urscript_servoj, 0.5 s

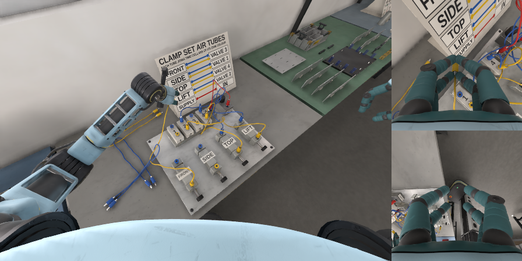R joints 103 75 -98 66 -83 101 -43, 444 -546 286, -8 12 -99, -83 -56 0, 25, tips 19 -20 131, 19 21 131, -19 20 131, -19 -21 131. L joints 36 27 -41 102 -155 77 -59, 591 118 179, 60 -14 -78, -22 -97 0, 0, tips 19 4 132, 19 -6 133, -19 -12 132, -19 4 132. Torso joints 810. Base. Head 2 57. Camera 123 0 656, 54 2 -84, 3 -100 0
servoj([1.7969, 1.3141, -1.7066, 1.1550, -1.4466, 1.7671, -0.7467]) # right
rq_move(198) # right
set_thumb([0.019, -0.020, 0.131]) # right
set_index([0.019, 0.021, 0.131]) # right
set_middle([-0.019, 0.020, 0.131]) # right
set_ring([-0.019, -0.021, 0.131]) # right
servoj([0.6203, 0.4672, -0.7092, 1.7826, -2.7085, 1.3473, -1.0326]) # left
rq_move(255) # left
set_thumb([0.019, 0.004, 0.132]) # left
set_index([0.019, -0.006, 0.133]) # left
set_middle([-0.019, -0.012, 0.132]) # left
set_ring([-0.019, 0.004, 0.132]) # left
set_torso([0.810])
set_base([0.000, 0.000, 0.0000])
set_head([0.0268, 1.0016])

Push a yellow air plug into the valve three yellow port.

servoj([1.7972, 1.3157, -1.7063, 1.1574, -1.4459, 1.7674, -0.7457]) # right
rq_move(199) # right
set_ring([-0.019, -0.020, 0.131]) # right
servoj([0.9746, 0.2822, -0.9230, 1.4789, -2.5269, 1.7040, -0.6070]) # left
set_thumb([0.019, -0.011, 0.124]) # left
set_index([0.019, 0.016, 0.120]) # left
set_middle([-0.019, 0.011, 0.121]) # left
set_ring([-0.019, -0.016, 0.120]) # left
set_base([0.000, 0.000, 0.0002])
